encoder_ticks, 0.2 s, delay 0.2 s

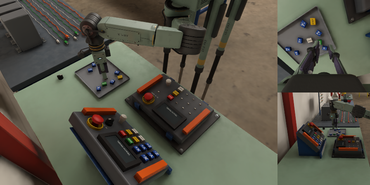R joints -52 111 80 107 67 93 -30, 678 -43 107, 0 0 -100, 47 88 0, 27. Torso joints 572. Base. Camera 962 545 716, -41 -49 -77, -74 67 -3
1456,3309,2963,3270,2813,3102,1710,27,572,0,0,2048

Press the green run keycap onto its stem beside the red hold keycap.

1495,3284,3026,3288,2855,3044,1627,27,572,0,0,2048
